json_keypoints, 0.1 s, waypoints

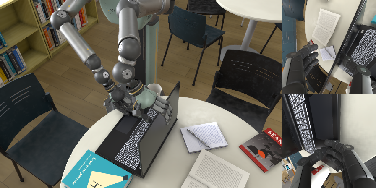R 520 250 33, 3 65 -76, -3 -76 -65, 0, tips 0 -15 144, 23 -2 144, 0 -1 142, -23 -2 144. L 690 488 290, -3 58 -82, 17 -80 -57, 59, tips 0 39 145, 23 -38 147, 0 -38 147, -23 -38 147. Camera 1212 692 1014, -61 -33 -72, -46 89 -2
{"right": {"points": [516.3, 172.0, 123.5, 520.7, 257.9, 39.2, 520.1, 242.8, 26.2], "thumb": [0.0, -14.8, 144.3], "index": [23.0, -1.6, 143.9], "middle": [0.0, -0.8, 142.2], "ring": [-23.0, -2.0, 143.8]}, "left": {"points": [694.5, 418.4, 387.4, 697.3, 456.1, 266.8, 683.5, 519.4, 312.3], "thumb": [0.0, 39.3, 144.6], "index": [23.0, -37.6, 146.8], "middle": [0.0, -37.6, 146.8], "ring": [-23.0, -37.6, 146.8]}}

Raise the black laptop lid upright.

{"right": {"points": [517.4, 171.3, 107.4, 520.9, 259.5, 25.1, 520.2, 240.5, 8.6], "thumb": [0.0, -11.6, 143.7], "index": [23.0, 3.4, 146.0], "middle": [0.0, 9.9, 146.0], "ring": [-23.0, 4.1, 146.1]}, "left": {"points": [694.9, 442.4, 388.7, 697.3, 487.8, 273.3, 684.9, 537.5, 309.8], "thumb": [0.0, 19.8, 140.9], "index": [23.0, -38.0, 146.9], "middle": [0.0, -38.0, 146.9], "ring": [-23.0, -38.0, 146.9]}}
